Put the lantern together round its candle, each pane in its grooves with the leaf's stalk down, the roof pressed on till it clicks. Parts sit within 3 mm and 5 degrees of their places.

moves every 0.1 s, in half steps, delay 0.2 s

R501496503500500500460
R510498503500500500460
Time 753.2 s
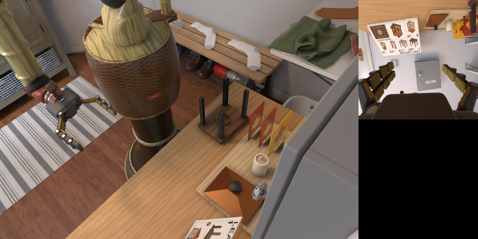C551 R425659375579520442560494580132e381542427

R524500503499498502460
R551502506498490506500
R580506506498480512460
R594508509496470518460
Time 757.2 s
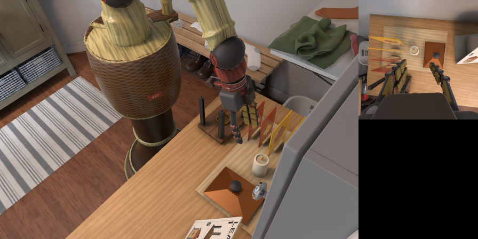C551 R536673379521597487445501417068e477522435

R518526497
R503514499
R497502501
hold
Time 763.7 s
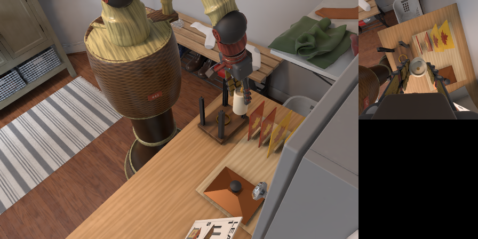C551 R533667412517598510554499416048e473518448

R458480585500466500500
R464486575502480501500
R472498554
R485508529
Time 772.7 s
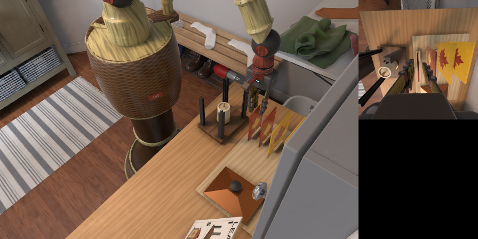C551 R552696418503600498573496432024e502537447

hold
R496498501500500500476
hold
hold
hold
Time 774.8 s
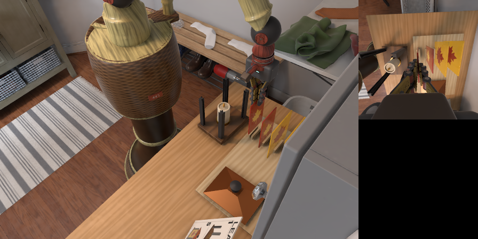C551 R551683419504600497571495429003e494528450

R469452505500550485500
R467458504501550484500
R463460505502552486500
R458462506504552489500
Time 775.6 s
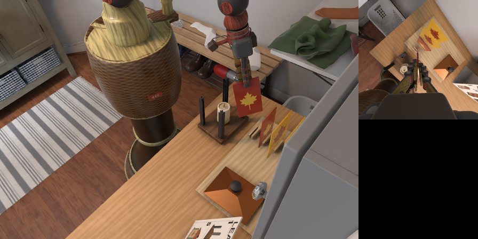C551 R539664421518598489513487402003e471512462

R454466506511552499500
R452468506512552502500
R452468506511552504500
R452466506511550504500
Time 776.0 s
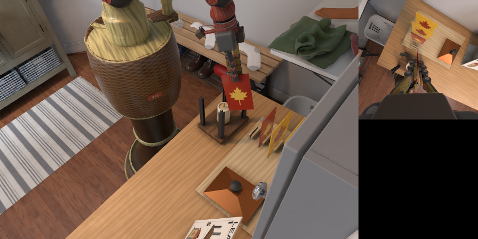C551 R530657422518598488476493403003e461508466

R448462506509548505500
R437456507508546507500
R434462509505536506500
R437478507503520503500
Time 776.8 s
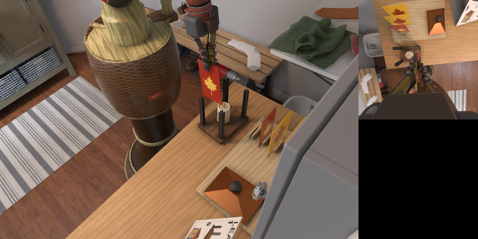C551 R509646424509599491427500431003e445502476

hold
hold
hold
hold
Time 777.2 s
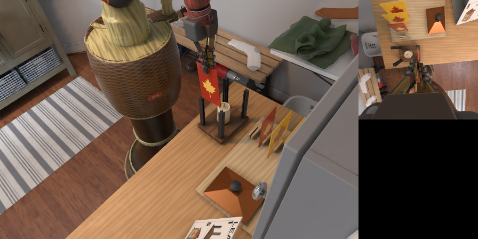C551 R508648424508599492427500431003e446503475

hold
hold
hold
hold
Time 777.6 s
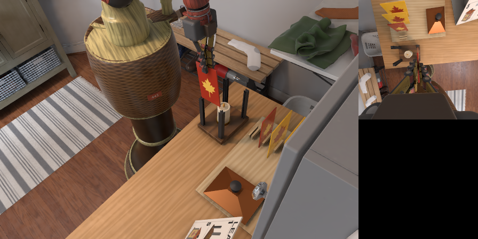C551 R507648424508599491427500431003e446503475

R495500503498500499500
R496506501
R496510501
R497510501501500498500
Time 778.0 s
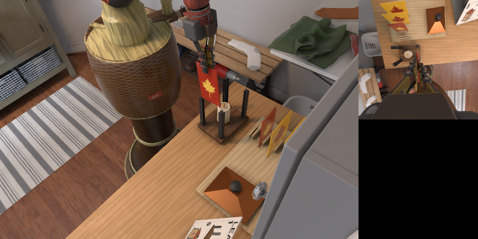C551 R507648424508599491427500431003e446503475

R497508501
R496508501
R496508501
R495508503498500499500
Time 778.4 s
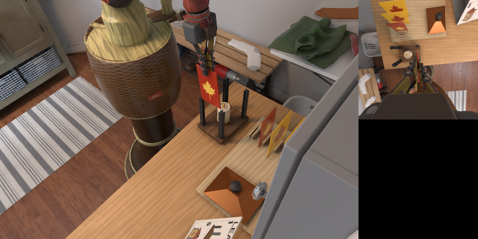C551 R507651424509599491427500431003e448503474

R494506505
R494506505
R495508503
R498508499502500501500
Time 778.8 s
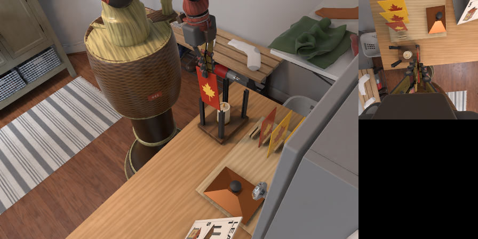C551 R507653424509599491427500431003e449504473

R501506498
R501502498503500503500
hold
R496496501500500500500
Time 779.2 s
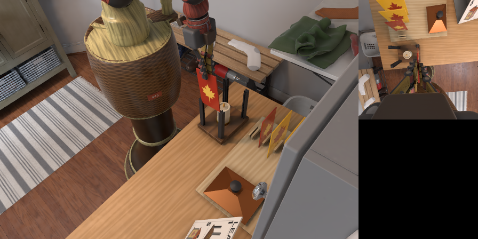C551 R507655424509599491427500431003e450505471

R495496503
hold
R498498499
R504506495505500506500
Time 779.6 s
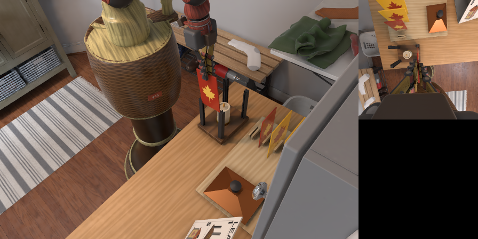C551 R507655424508599491427500431003e451505471

R510514488510500509500
R511526485512500510500
R509536486510500509500
R504548493505500506500
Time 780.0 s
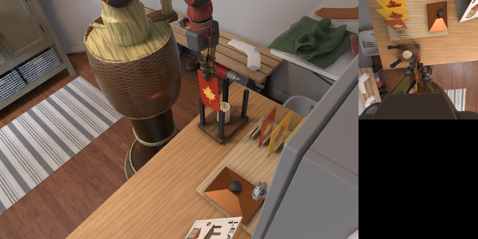C551 R508657423505600495427500431003e455506467

R500560500
R496580501
R496598501
R496598501
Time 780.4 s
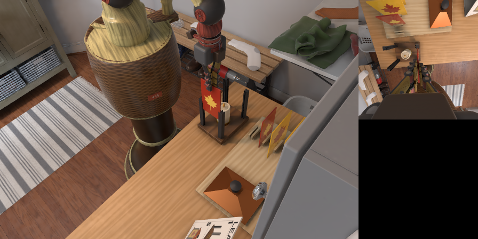C551 R510667421500600500427500431003e465511459

R497584501
R497558501
R496538501
R496520501
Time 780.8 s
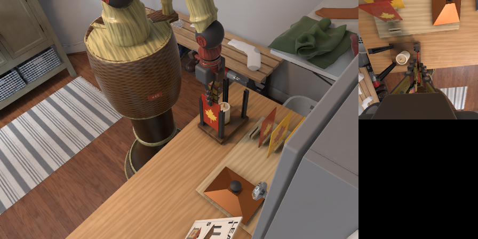C551 R510685421500600500427500431003e477522449

R496510501
R498502499500500500500
hold
hold
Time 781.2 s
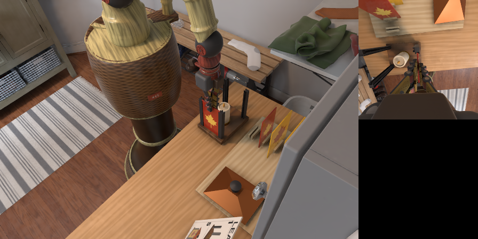C551 R510693421500600499427500431003e480526446

hold
R497496501500500500500
hold
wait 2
R497496501500500500518
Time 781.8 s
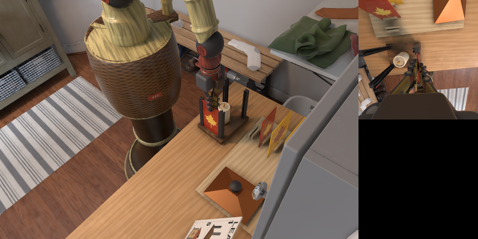C551 R510693421500600500427500431003e481526446

hold
hold
hold
hold
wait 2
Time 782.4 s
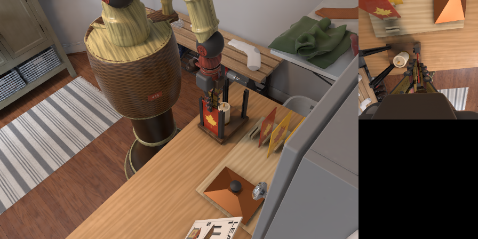C551 R510693421500600500427500431008e481526446

hold
hold
R496488501499500497500
R496476501
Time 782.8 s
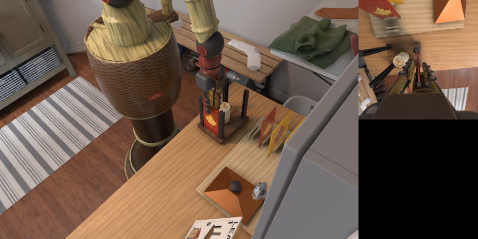C551 R510692421500600500427500431024e481526446

R511456499499506497500
R531442495497514497500
R547446492495526494500
R552462489497538491500
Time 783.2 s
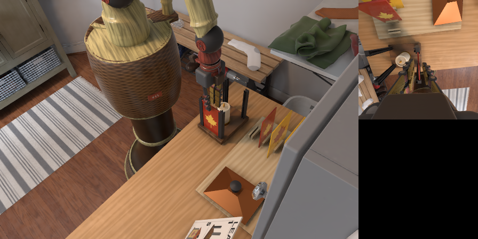C551 R511688421501600499426500432024e478523448

R550476488498546487500
R547480490496550486500
R542482492498550487500
R542482494500550487500
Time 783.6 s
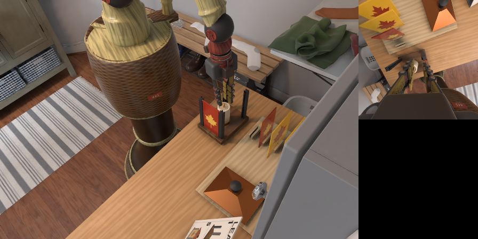C551 R522680418507600495410504456024e477520452

R542484492502552488500
R545484491505552491500
R545486491506550494500
R545488491508550494500
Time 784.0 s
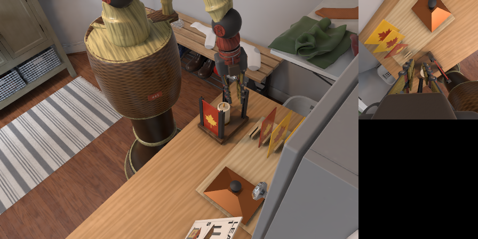C551 R530677417512599491402511486024e478519453

R542490492509550497500
R542492492508550501500
R542496492510550503500
R544500493509550505500
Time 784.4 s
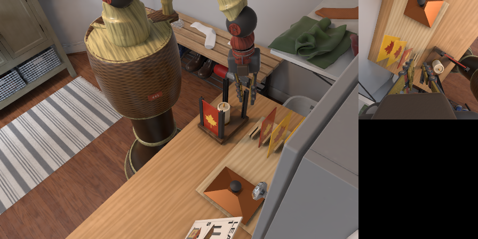C551 R541675414512599493405513527024e482521452

R549502490509548505500
R556506490506546506500
R556512488505534506500
R551524491503518503500
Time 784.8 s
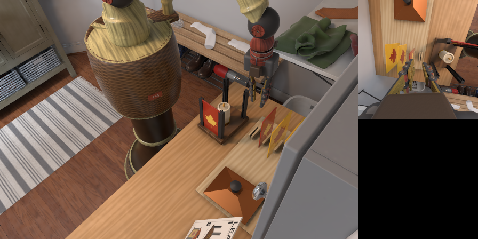C551 R550676413506600495417508555024e490525450

R533526494
R513522498
R500512500499500497500
hold
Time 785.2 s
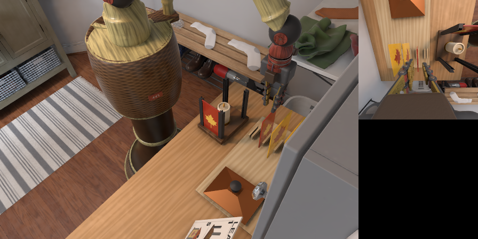C551 R561681410502600498427503568024e499532446

hold
hold
hold
hold
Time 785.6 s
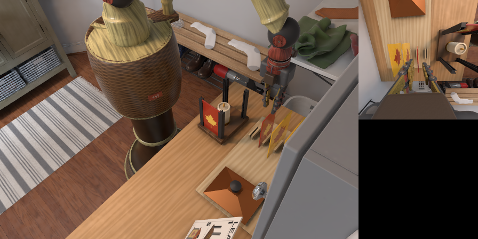C551 R561683410503600497427504568024e500533446

R498508499
R498522499
R497542497
R499550496502500501500
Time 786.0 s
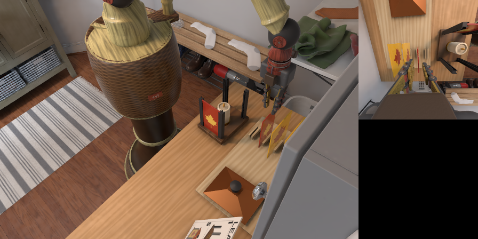C551 R561684410503600497427504568024e500533446

R499548497
R500534500
R497518501499500497500
R495508503
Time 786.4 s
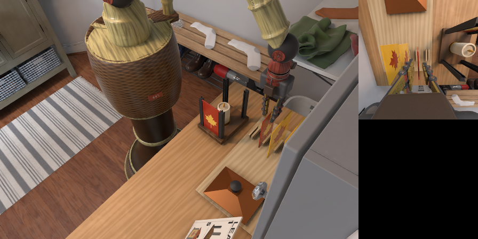C551 R562694409502600498427502568024e505540443

R496500501
hold
hold
hold
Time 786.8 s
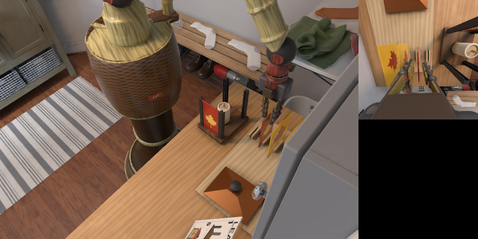C551 R561696409503600498427503568024e506542442

R497496501500500500476
hold
hold
hold
hold
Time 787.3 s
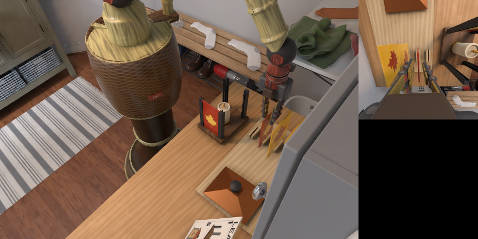C551 R562697409503600498427503568024e506542442

hold
hold
hold
hold
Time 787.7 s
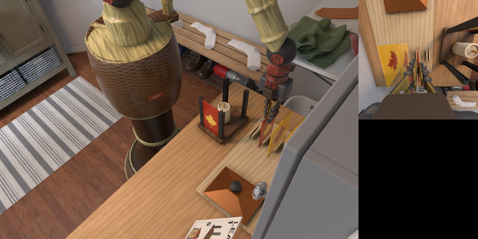C551 R561697409503600498427503568004e506542442

hold
R496490501
R496476501
R495450503
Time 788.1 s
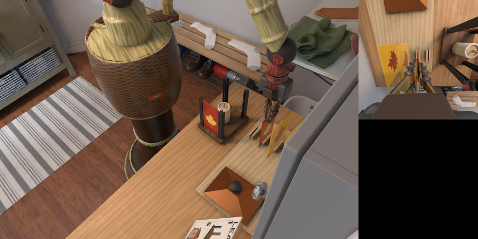C551 R562697409503600498427503568003e506542442

R494422505
R494398506499494497500
R491388510495482494500
R490396512490470491500
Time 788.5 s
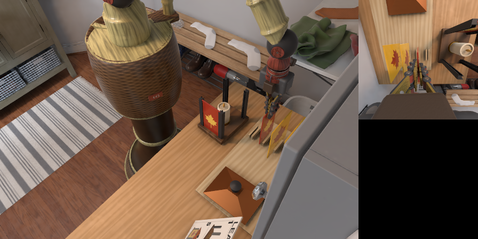C551 R561688410503600498427504568003e502536444

R489414513487460489500
R489430515485454489500
R488438517483452488500
R483440520484450491500
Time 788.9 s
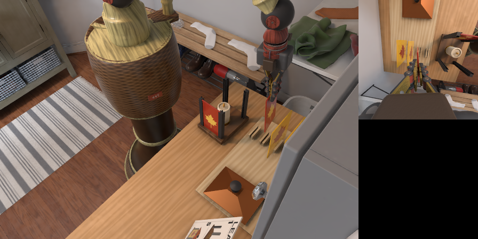C551 R560670411509599493418511556003e490523452

R480442525485450493500
R475446532486450498500
R471452539487450502500
R467458544489450507500
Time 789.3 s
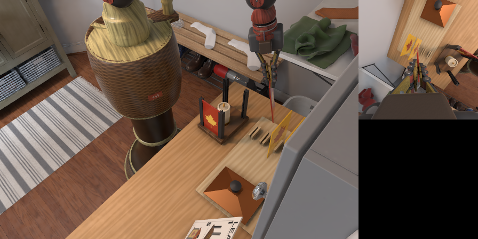C551 R557657416521597487405523519003e478514460

R465462545492450512500
R464468547493450515500
R464472547495450517500
R461476551496450520500
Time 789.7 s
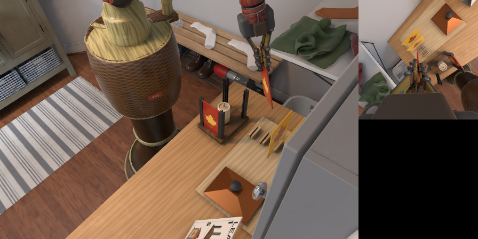C551 R552649423523596486403521487003e468508467

R460478552498452520500
R456484560498454518500
R449488568499458516500
R447500567501470511500
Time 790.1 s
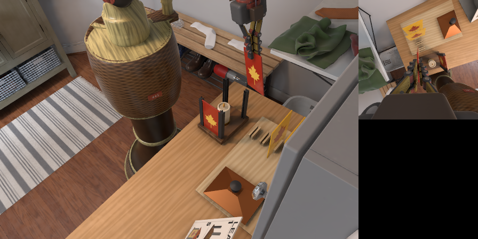C551 R544644434514598489414507449003e462505472

R457516558500484506500
R471526537
R486526517
R494516505
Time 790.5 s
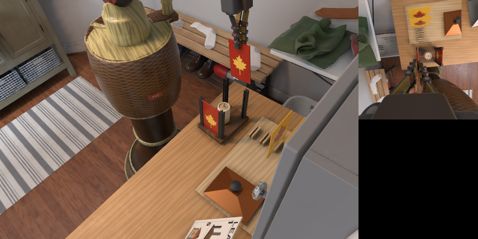C551 R535644447509599490427500431003e457503476

R497506501
hold
hold
hold
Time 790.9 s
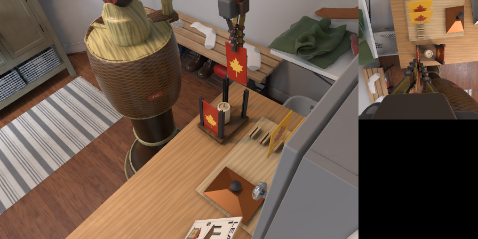C551 R534649449508599491427499431003e458504476

hold
hold
hold
hold
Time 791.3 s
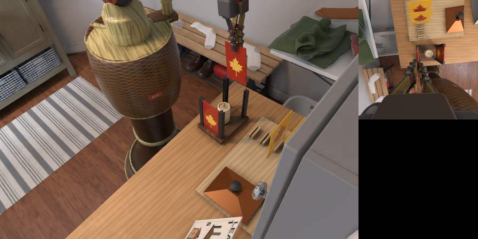C551 R533649449508599491427500431003e458504476

R496498501
R496502501501500498500
R496506501
R498508499503502499500
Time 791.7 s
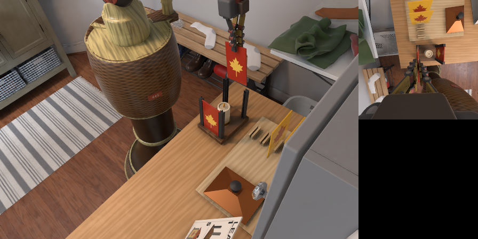C551 R533649449508599491427500431003e458504476

R498508499
R498508499
R496508501
R494508505
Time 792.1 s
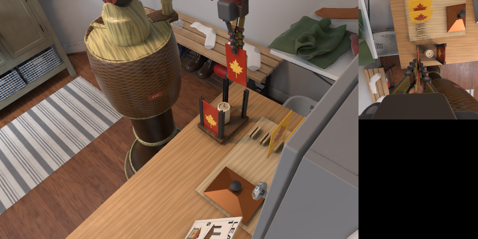C551 R533651449509599492427501432003e460505475

R492508506
R494506505
R497506501
R500506500502500501500
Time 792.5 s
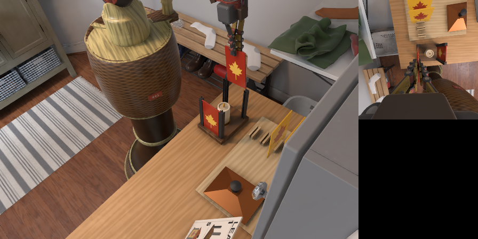C551 R533653449509599492427501432003e461506475

R501508498503500503500
R499504497
hold
R496496501501500498500
